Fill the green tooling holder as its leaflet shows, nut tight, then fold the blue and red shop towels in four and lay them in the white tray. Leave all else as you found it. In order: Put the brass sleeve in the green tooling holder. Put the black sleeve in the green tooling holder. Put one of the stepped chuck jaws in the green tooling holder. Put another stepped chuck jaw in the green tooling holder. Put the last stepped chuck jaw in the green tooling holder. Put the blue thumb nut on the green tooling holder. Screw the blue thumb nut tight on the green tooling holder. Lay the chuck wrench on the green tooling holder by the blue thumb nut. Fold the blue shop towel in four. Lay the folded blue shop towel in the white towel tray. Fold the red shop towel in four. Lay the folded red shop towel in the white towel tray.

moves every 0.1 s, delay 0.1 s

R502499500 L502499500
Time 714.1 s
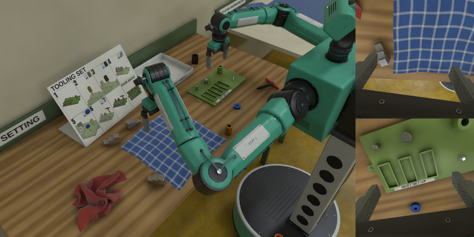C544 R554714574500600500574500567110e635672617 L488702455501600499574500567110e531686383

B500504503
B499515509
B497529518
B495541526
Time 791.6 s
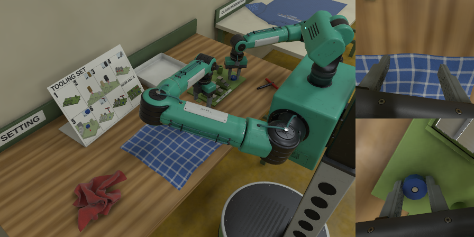C544 R582751591500600500401500515034e673690607 L533731513500600500564500423073e488662433

R502499500500550500500e499500500
R502499500500550500500
R502499499500550500500
R502499499500550500500
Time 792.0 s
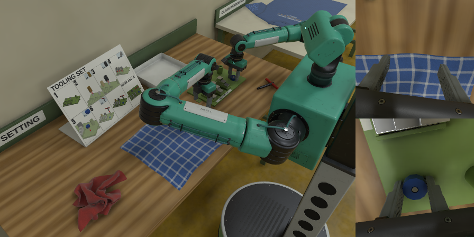C544 R581752591500600500438500579034e673691607 L533731513500600500564500423073e488662433

R503499499500550500500
R503499499500550500500e499500500
R503499499500551499500
R503499499500551499500
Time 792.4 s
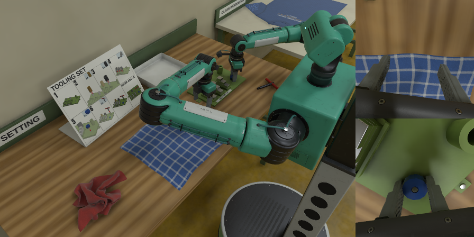C544 R581752591499600500500500600034e673691607 L533731513500600500564500423073e488662433

R503498498499550500500
R503498498499549500500
R503498498499550499500e497501500
R503498498499550499500
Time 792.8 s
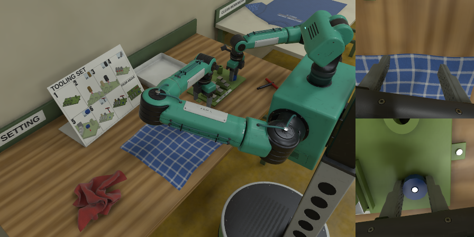C544 R581752591500600501569500573034e673693607 L533731513500600500564500423073e488662433

R503498497499550500500
R502498497499550500500e499502500
R502498497499550500500
R502498497499550500500
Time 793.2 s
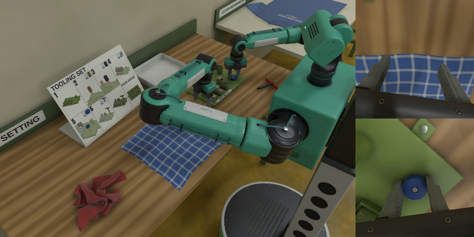C544 R582752591500600501600500496034e673693607 L533731513500600500564500423073e488662433

R502498497499550500500e499501500
R502498497499550501500
R501498497499550501500
R501498497500546500500
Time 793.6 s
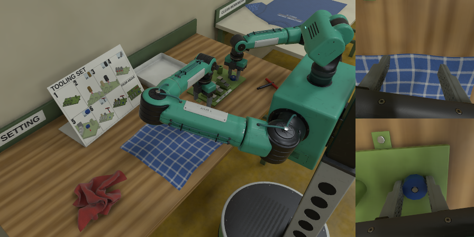C544 R582752591500600500570500428034e673694606 L533731513500600500564500423073e488662433

R501498498500529500500
hold
R501498498500502500500
hold
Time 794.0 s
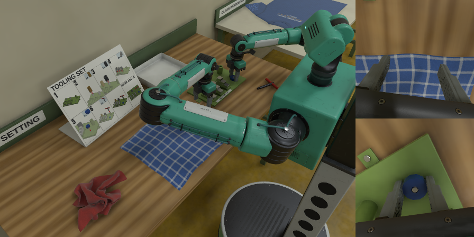C544 R582752591500600500549500413034e673695606 L533731513500600500564500423073e488662433

R501498498500500500512
hold
hold
hold
R500500499500497500500
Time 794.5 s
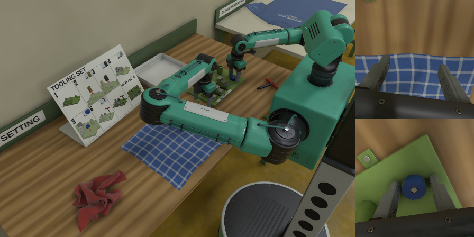C544 R582751591500600500549500413046e673695606 L533730513500600500564500423073e488662433

R500500499500479500500e497497501
R500499498500460500500
R500498498501452500500
R500498499500451500500
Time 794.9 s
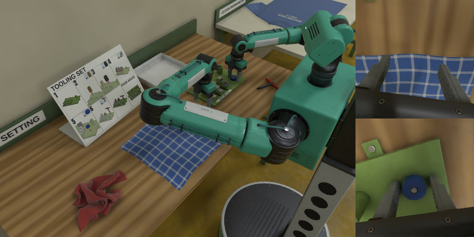C544 R582752591500600500574499433046e673694606 L533731513500600500564500423073e488662433

R500499499500451500500
R500499499500451500500e498496501
R500499499500451500500
R500498499500451500500
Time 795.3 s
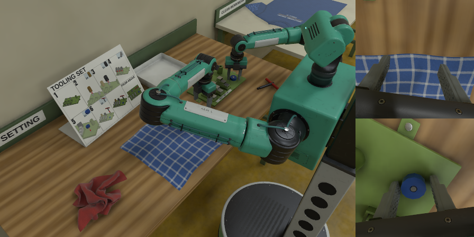C544 R582752591500600500599500511046e673693607 L533731513500600500564500423073e488662433

R500499498500451500500
R500499499500451500500
R500499499500451500500e499496501
R501499499501451500500
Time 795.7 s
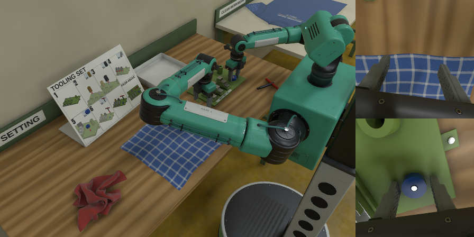C544 R582752591500600500565500576046e673692607 L533731513500600500564500423073e488662433

R501498499501451500500
R500499498500451500500
R500499499500451500500
R500499499500450500500e499496501
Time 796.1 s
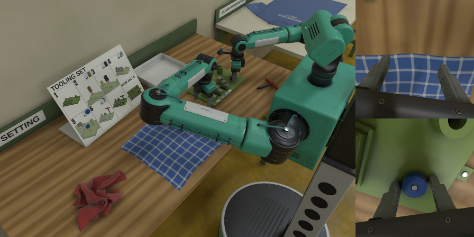C544 R582752591500600500504500600046e673691607 L533731513500600500564500423073e488662433

R501499499500451500500
R500498499501451500500
R500499499501451500500
R500499499500451500500
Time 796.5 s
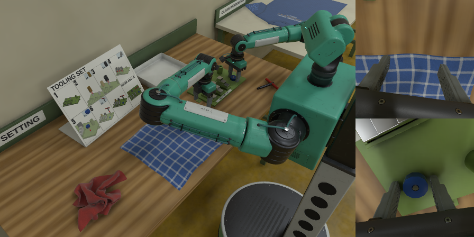C544 R582752591500600500427500569046e673690607 L533731513500600500564500423073e488662433

R500499498500450500500
R500499498500451500500e498496501
R500499499500451500500
R500498500500454500500
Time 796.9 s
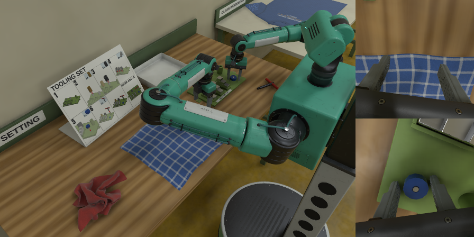C544 R582752591500600500400500509046e673690607 L533731513500600500564500423073e488662433

R501499499500471500500
hold
hold
R500499499500500500460
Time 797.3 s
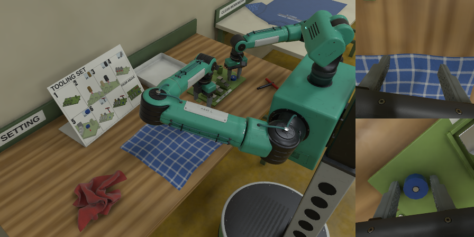C544 R582752591500600500406500465046e673689607 L533731513500600500564500423073e488662433

R500499499500500500460
R500498498501500500460
hold
R501498499500504500500
